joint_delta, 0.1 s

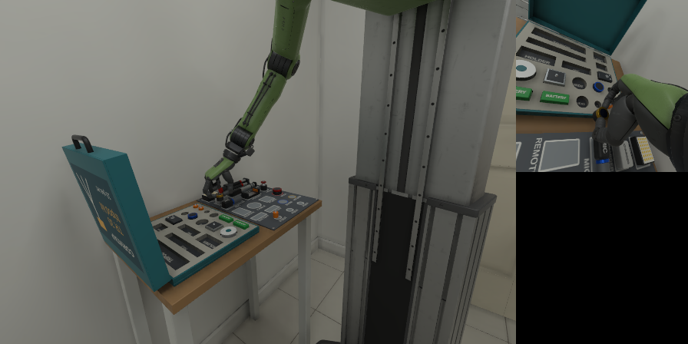R joints -48 46 81 1 56, 170 -474 861, 0 1 -100, 98 -20 0, 10, tips 18 29 107, 18 63 108, 6 45 62, -10 43 55. Torso joints 931. Base. Camera 460 237 1159, -52 -81 -27, -83 55 -6

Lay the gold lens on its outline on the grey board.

R437502496600444490t500508496i502490495m500500500r500499501 B500500500
